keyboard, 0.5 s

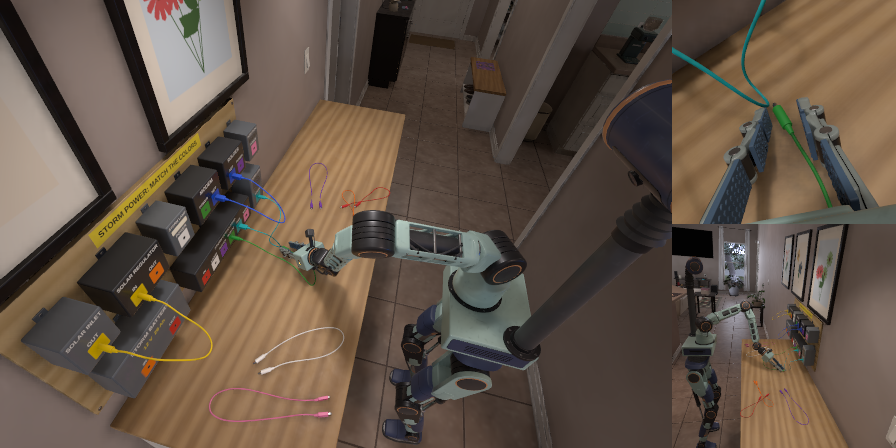R -115 970 810, -57 53 63, 73 -1 68, 32. Base. Camera 992, 5 71 70, 100 -7 0

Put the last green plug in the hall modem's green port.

> x31
